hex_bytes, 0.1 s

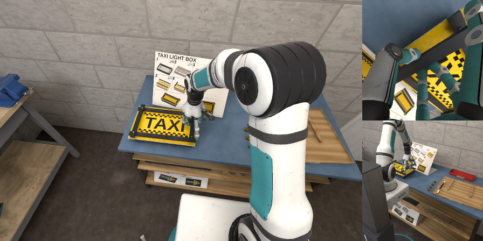R 57 693 510, 0 100 0, -99 0 13, 19, tips 0 -19 146, 89 -29 145, 10 13 146, -10 13 146, -89 -29 145. Base. Head 8 53. Camera 796, 0 80 60, 100 0 0

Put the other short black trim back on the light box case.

803804804800800800F99800800800800800800800800800800800800800800800800800800800800
